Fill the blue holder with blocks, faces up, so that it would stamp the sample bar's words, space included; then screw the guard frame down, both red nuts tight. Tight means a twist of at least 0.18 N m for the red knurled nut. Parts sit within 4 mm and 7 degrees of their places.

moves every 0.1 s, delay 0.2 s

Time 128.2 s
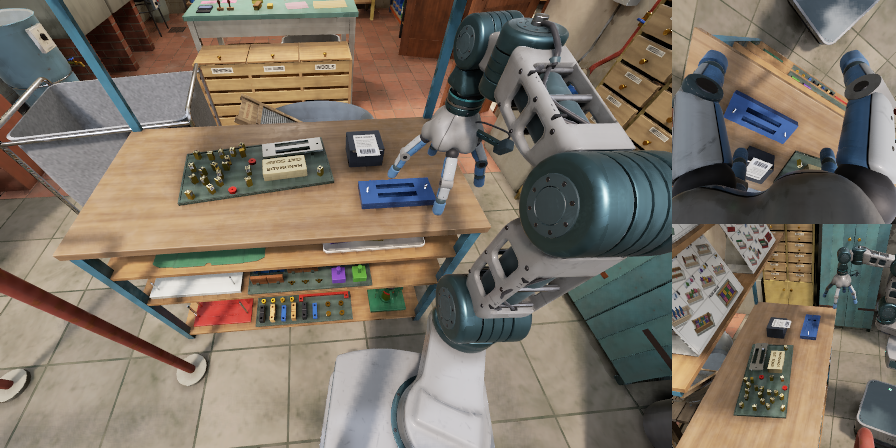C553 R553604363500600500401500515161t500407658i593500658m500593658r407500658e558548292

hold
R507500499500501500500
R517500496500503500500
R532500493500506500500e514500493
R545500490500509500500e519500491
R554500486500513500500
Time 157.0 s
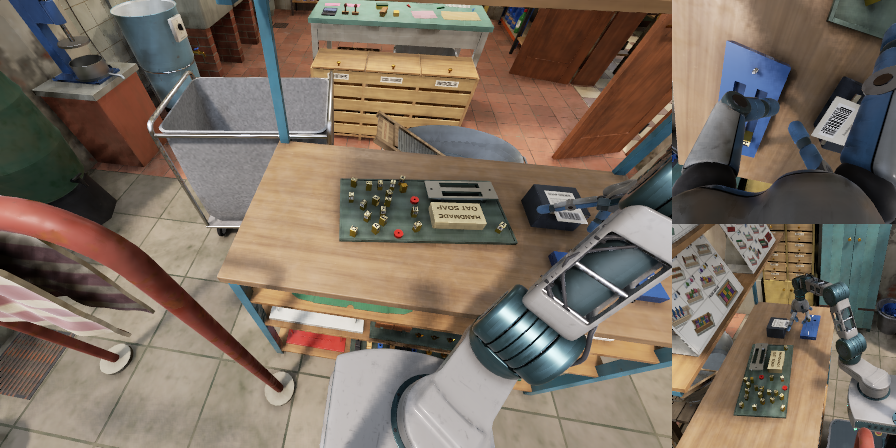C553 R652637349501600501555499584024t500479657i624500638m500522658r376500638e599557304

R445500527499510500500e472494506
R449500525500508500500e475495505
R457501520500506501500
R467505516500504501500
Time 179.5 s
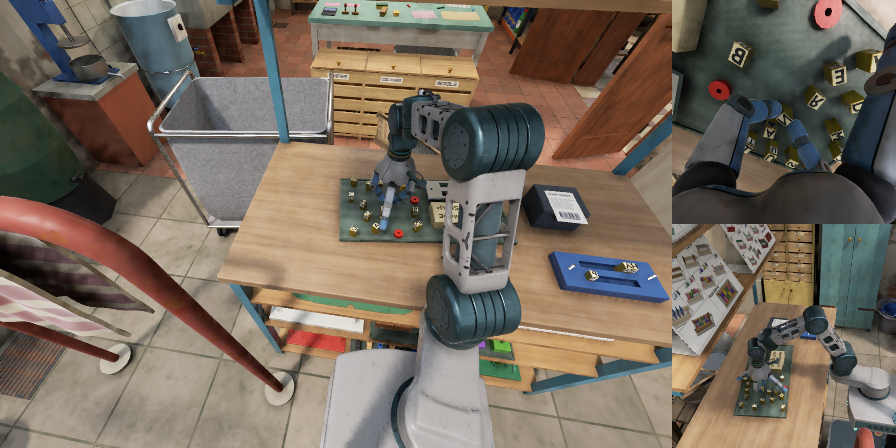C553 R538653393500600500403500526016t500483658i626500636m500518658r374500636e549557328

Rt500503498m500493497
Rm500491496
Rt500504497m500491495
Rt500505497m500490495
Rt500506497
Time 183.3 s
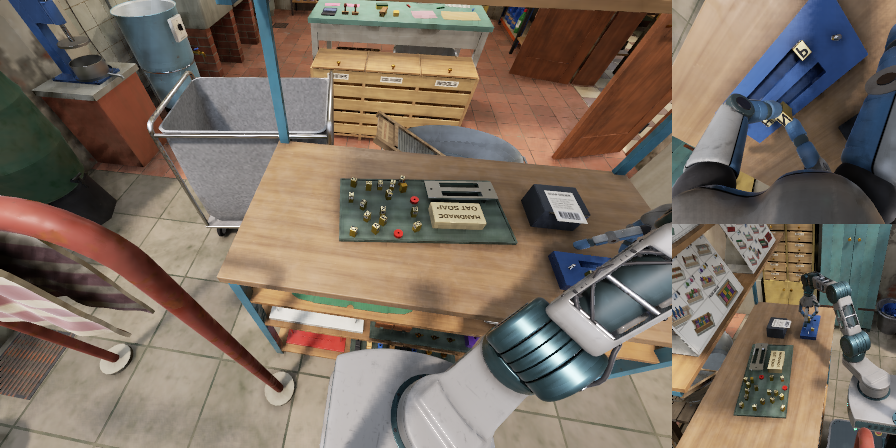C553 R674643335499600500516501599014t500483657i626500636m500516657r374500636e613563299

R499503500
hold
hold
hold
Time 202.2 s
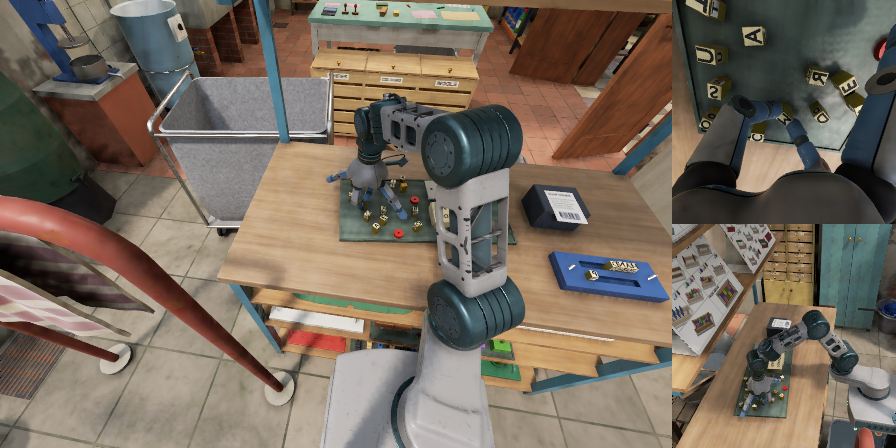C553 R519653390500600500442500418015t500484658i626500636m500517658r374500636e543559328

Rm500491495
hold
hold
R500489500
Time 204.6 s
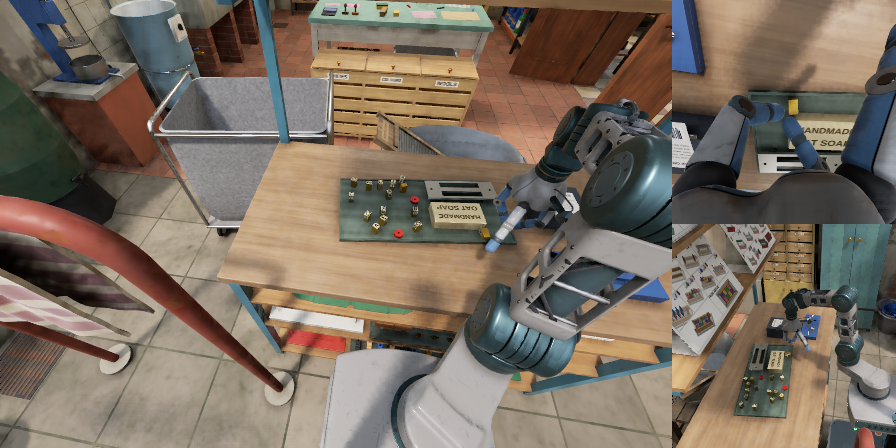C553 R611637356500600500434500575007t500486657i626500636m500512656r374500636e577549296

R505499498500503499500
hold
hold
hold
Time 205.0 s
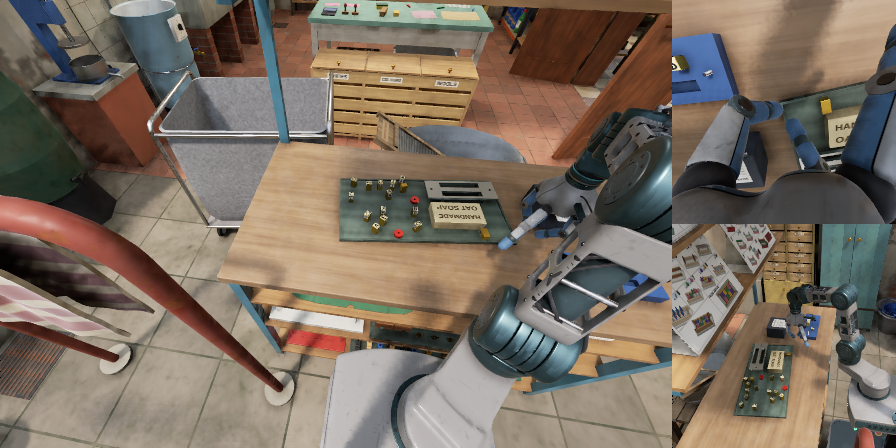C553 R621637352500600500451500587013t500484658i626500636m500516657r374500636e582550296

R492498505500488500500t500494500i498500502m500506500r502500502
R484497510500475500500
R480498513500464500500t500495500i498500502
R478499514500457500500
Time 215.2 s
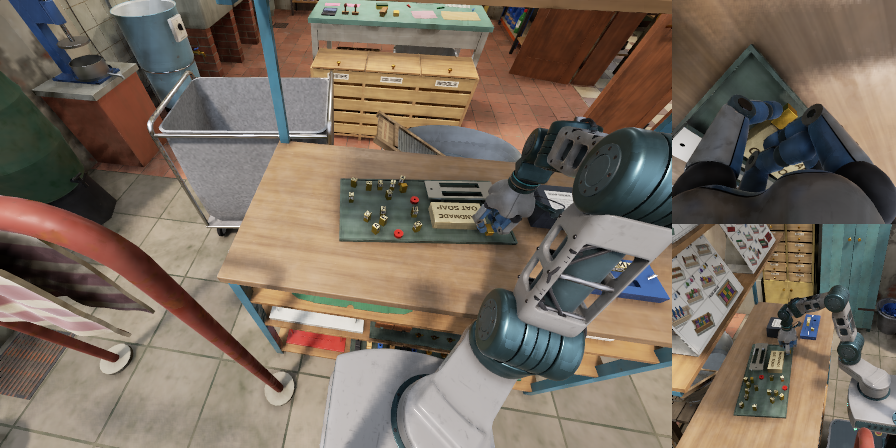C553 R604650363500600500400500495014t500484658i482500623m500517658r522500595e581551303

R509500466
R508503472
R505512482
R502521492
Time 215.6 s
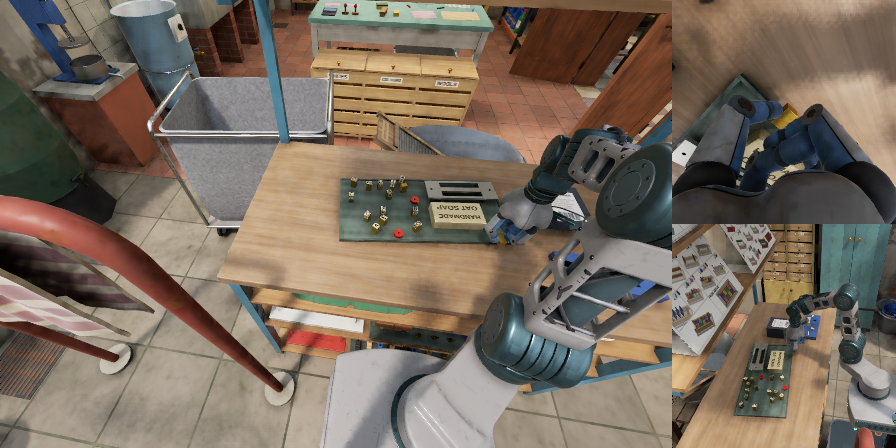C553 R607648351500600500400500495014t500484658i482500623m500517658r522500595e580549293

R500523498
R500519500
R500511499
hold
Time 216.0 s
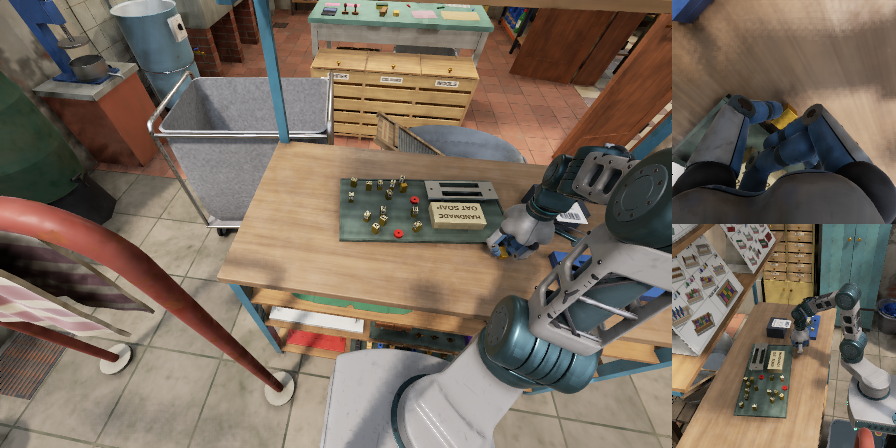C553 R608655346500600500400500495014t500484658i482500623m500517658r522500595e582549293

hold
hold
hold
R500501501
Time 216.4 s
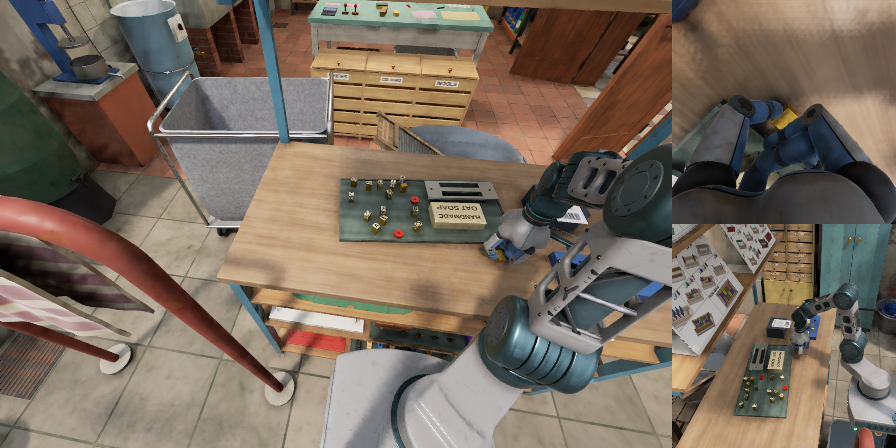C553 R608658346500600500400500495014t500484658i482500623m500517658r522500595e583550294

R500502501
hold
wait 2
R500500500t500492500m500504500
Rt500489499m500506500
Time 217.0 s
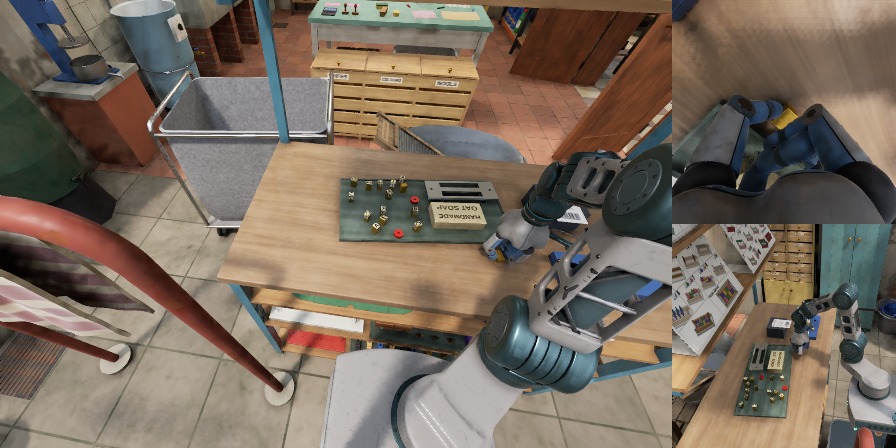C553 R608659346500600500400500495014t500484658i482500623m500517658r522500595e583550295

Rt500487499i493500487m500507500
Rt500497500m500503500
Rt500505501m500499500
Rt500507501
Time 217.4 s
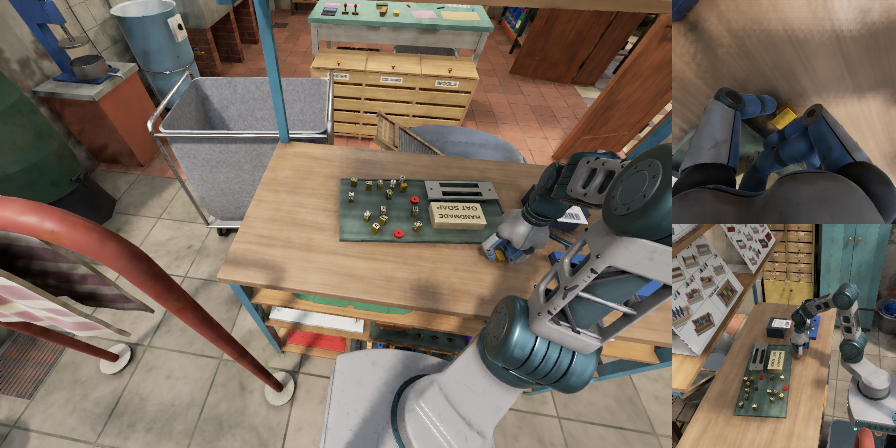C553 R608659346500600500400500495031t500472657i482500623m500522658r522500595e583550295

Rt500505500m500498500
hold
hold
R500490500
R500480500
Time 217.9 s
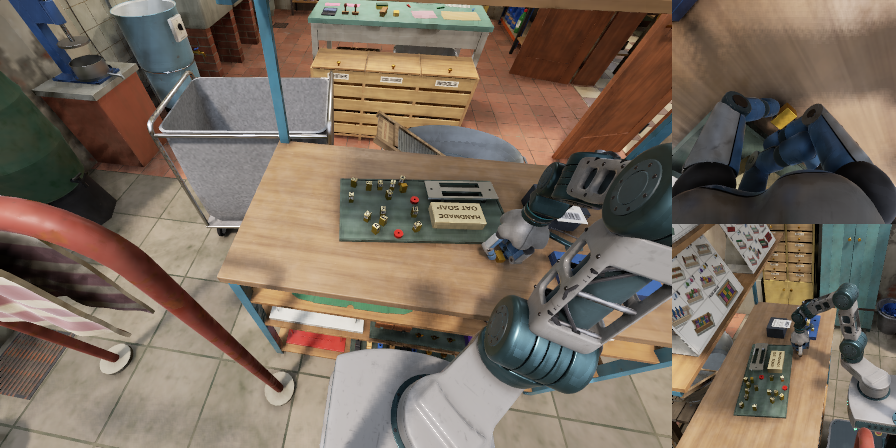C553 R608659346500600500400500495022t500479657i482500623m500520657r522500595e583550295

R500473499
R500471499
R500475500
R500483500
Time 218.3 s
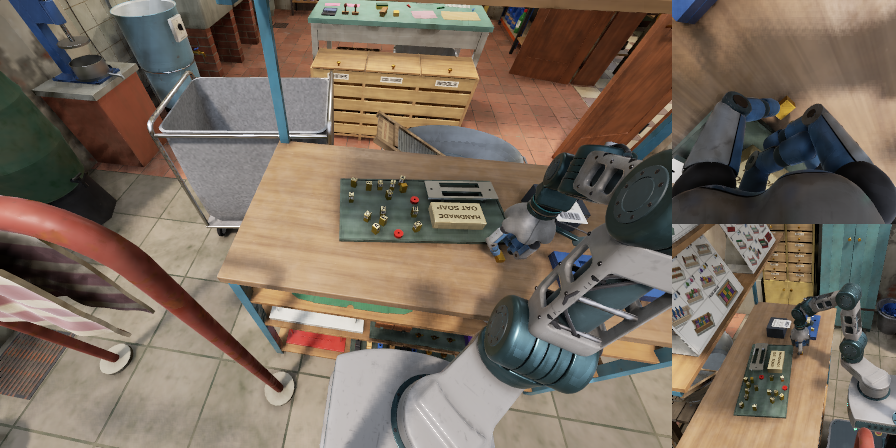C553 R608651346500600500400500495022t500480657i482500623m500520657r522500595e581549291

R500492501
R500497500
hold
R500500500
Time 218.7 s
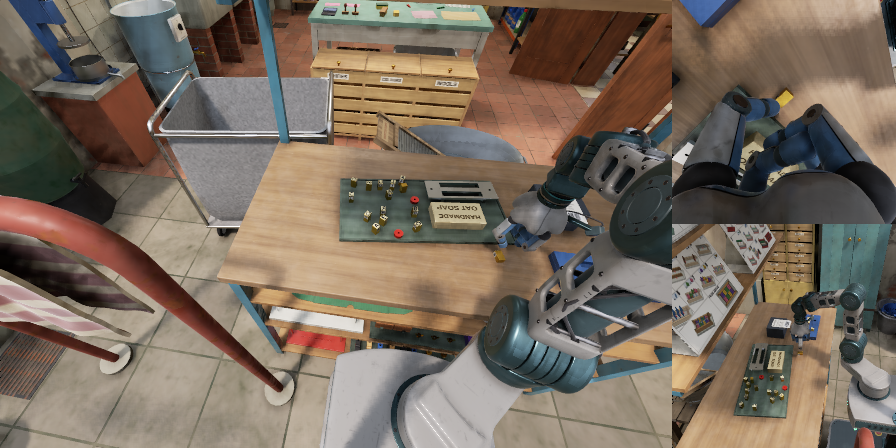C553 R608644346500600500400500495022t500480657i482500623m500520657r522500594e579548287

Rt500498500m500502500
hold
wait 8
R501503503489500499500
R501505506478501499500
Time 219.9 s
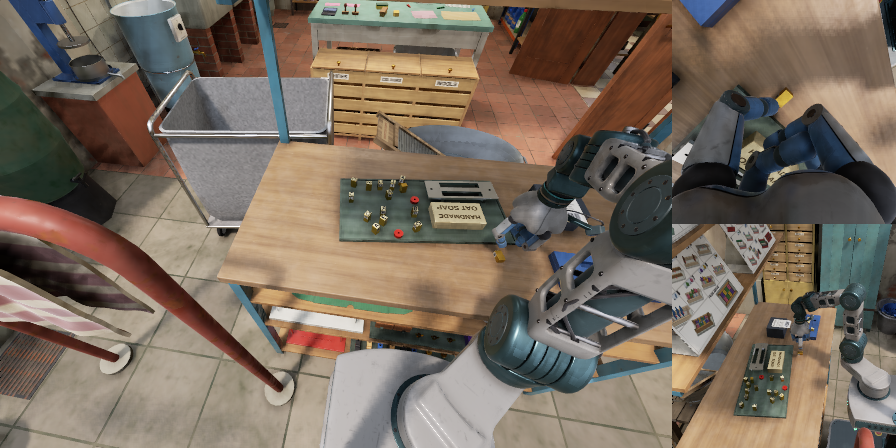C553 R608643346500600500400500495026t500478657i482500623m500522657r522500594e579548287

R499507510472501499500
R499506508472501498500
R499505505478500498500
R499506505483500499500
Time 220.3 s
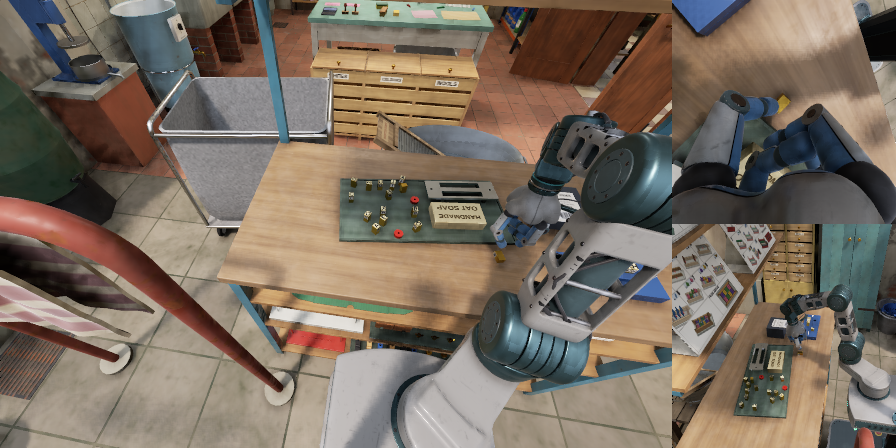C553 R609645347501597475400500496026t500478657i482500623m500522657r522500594e582552304

R497505503487500499500
R495504501
R495502499
hold
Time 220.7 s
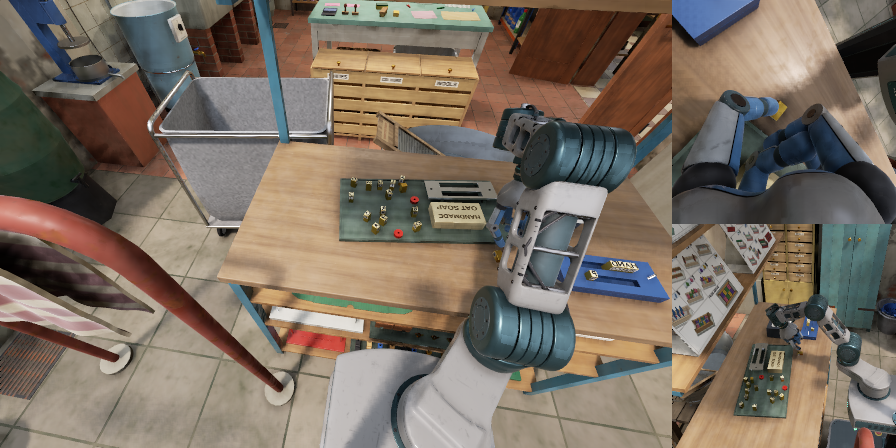C553 R609646349501587451400499497026t500478657i482500623m500522657r522500594e579565330

R500501499499500500500
hold
hold
R500500500
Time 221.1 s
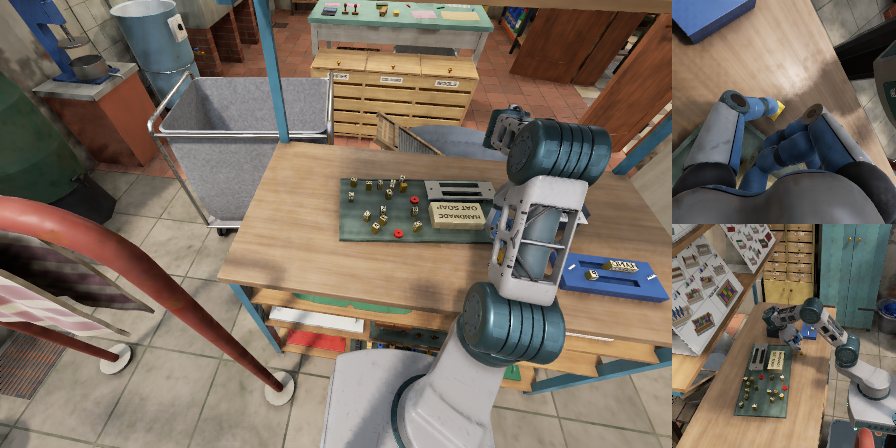C553 R608647349502586449400500497026t500478657i482500623m500522657r522500594e578566332

R500502501
R500504501
R500505500e500498499
R500506500e501497499
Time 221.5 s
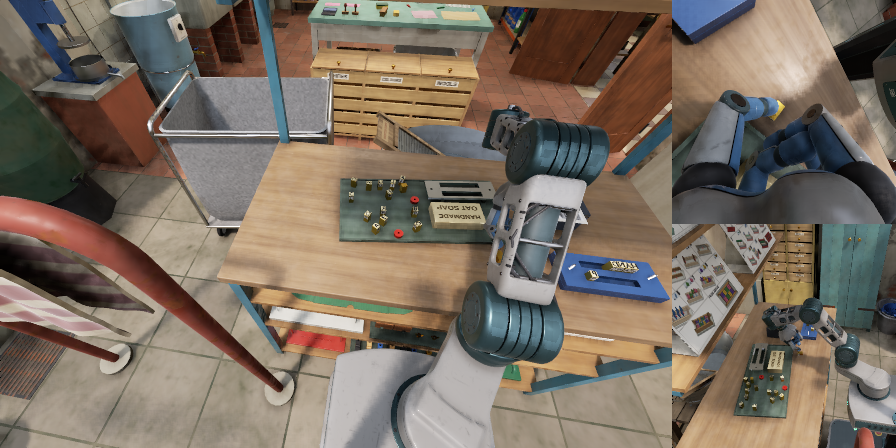C553 R608647349502586449400500497026t500478657i482500623m500522657r522500594e578566332

R499506501499500500500e500500499
R501505500
R501505501
R500505501
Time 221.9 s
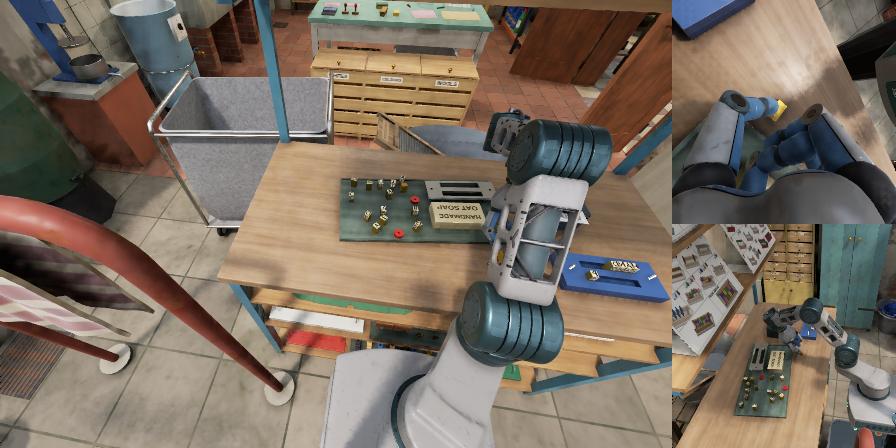C553 R608650349502585448400500497026t500478657i482500623m500522657r522500594e578566332

R500505500
R500505500
R500505500
R500505501
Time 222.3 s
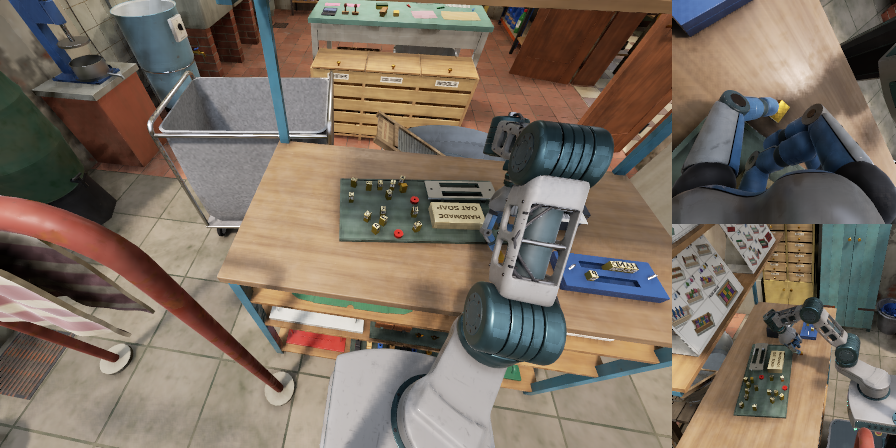C553 R608652349502585448400500497026t500478657i482500623m500522657r522500594e579566332

R500505501
R500506500i493500487
R500506500
R500505501
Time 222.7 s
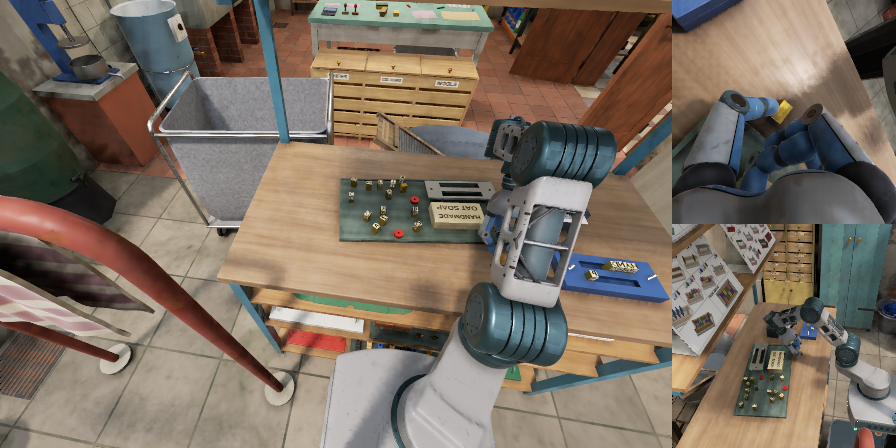C553 R608654349502585448400500497026t500478657i482500623m500522657r522500594e580566331

R500505501500500500500
R500505500
R500504500
hold
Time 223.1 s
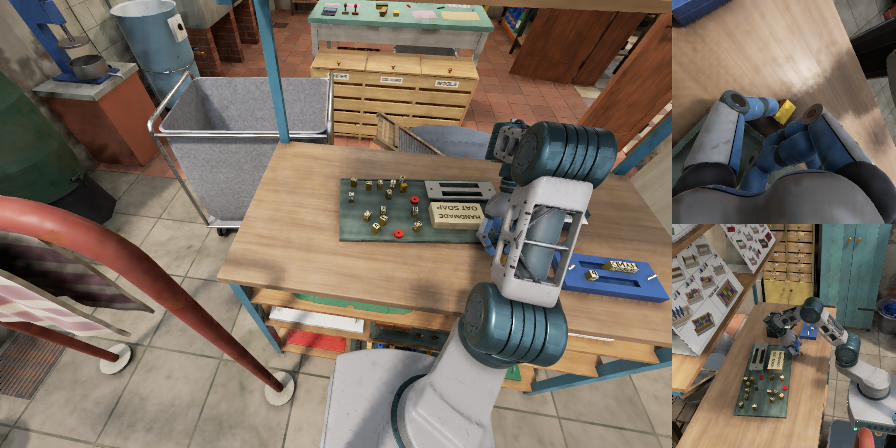C553 R608657349502585447400500497026t500478657i482500623m500522657r522500594e580566332

hold
hold
Rt500507500m500494500
hold
Rt500505500
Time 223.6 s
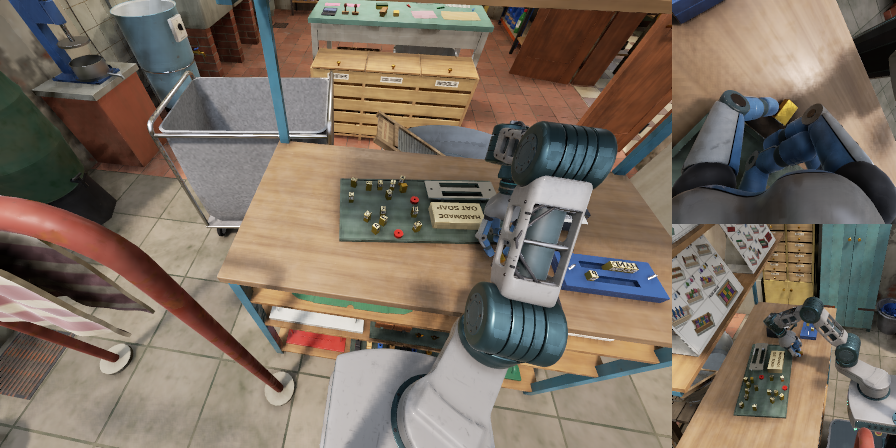C553 R608658349502585448400500497025t500478657i482500623m500522657r522500594e580566332

Rm500497500
Rt500502499m500496499
Rt500503499m500494498
Rt500504499m500493498
Rt500505499m500492498
Rt500506498m500491496
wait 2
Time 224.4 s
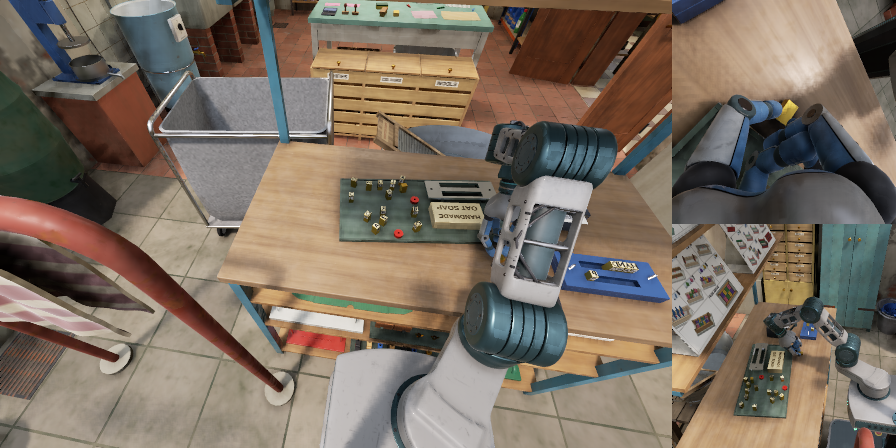C553 R608658349502585448400500497014t500484658i482500623m500516659r522500594e580566332

R502496498511500500500
R502492496522500500500
R501489493528501501500
R499490495529500502500
R499491496529500502500
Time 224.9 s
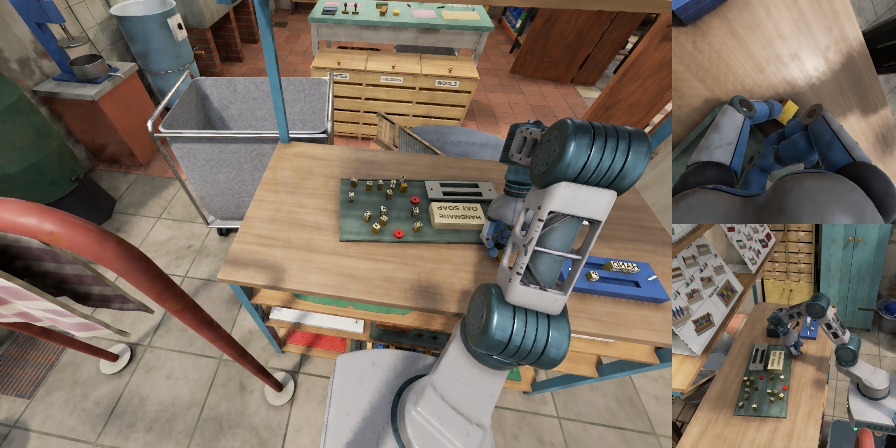C553 R609657349502592461400501496014t500484658i482500623m500516658r522500594e581559321

R500491495528500502500
R500495493527500502500
R500499491525500502500
R500501492525500502500
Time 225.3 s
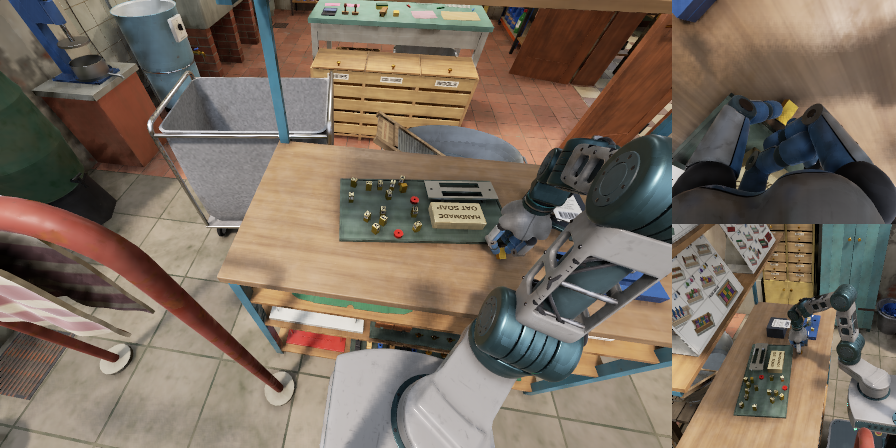C553 R608653348501600500400501496014t500484658i482500623m500516658r522500594e579549295

R501502495524500501500
R501501498520501501500e513500469
R501501498515501501500e522500471
R500501497513500501500e522501476
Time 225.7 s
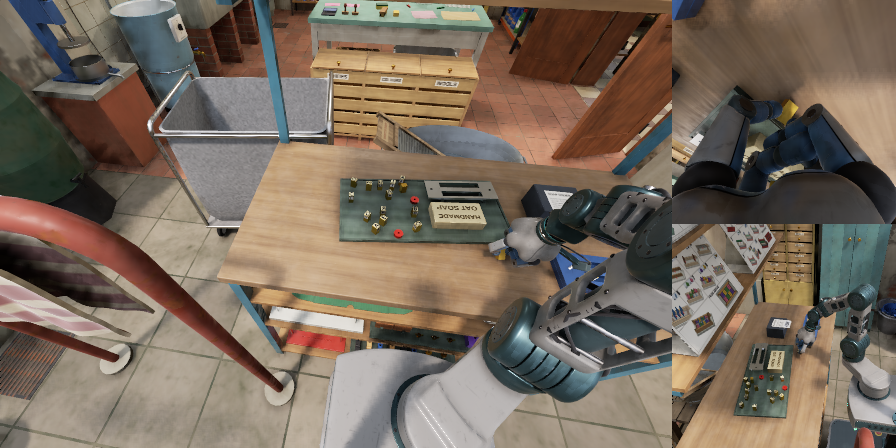C553 R608654346499594535400500496014t500484658i482500623m500516658r522500594e578548277

R499501498514499501500e520501480
R499502498518499501500
R500503496522500501500
R500503496524500501500
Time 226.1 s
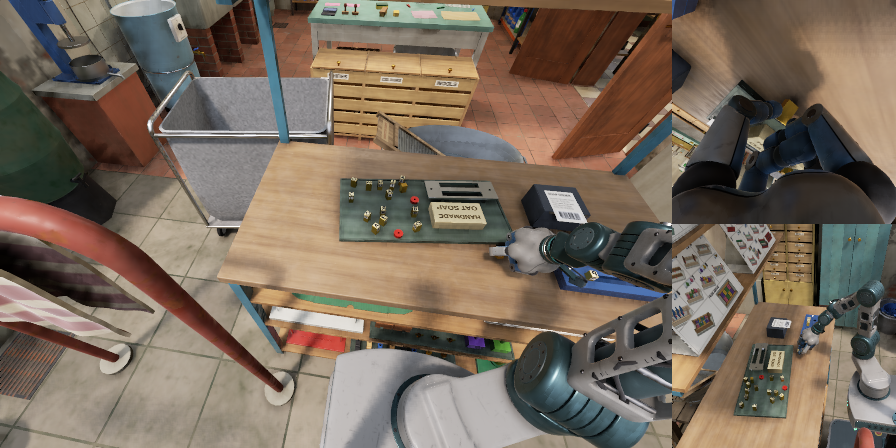C553 R608654346498584554400500497014t500484658i482500623m500516658r522500594e587548267

R500502496522500501500e530517496
R501501498514501500500
hold
hold
